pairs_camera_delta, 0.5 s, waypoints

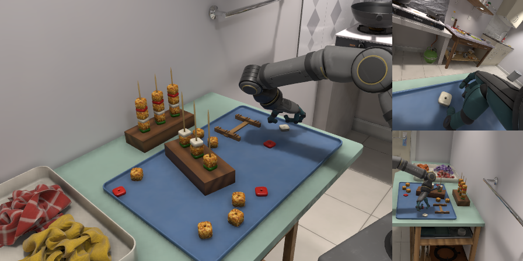R 269 -22 1074, 7 63 77, 99 1 -10, 31, tips 13 10 91, 13 69 91, 5 37 62. Base. Camera 578, -5 -86 -51

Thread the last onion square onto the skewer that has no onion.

position x=+4 y=+9 z=+20 rotation rx=+0.0 ry=+0.6 rz=+0.1 grip=-6 thumb thumb_x=+1 thumb_y=+4 thumb_z=-1 index index_x=+1 index_y=-5 index_z=+0 middle middle_x=+0 middle_y=+0 middle_z=-1 | base forward=+0 left=+0 turn_left=+0.0
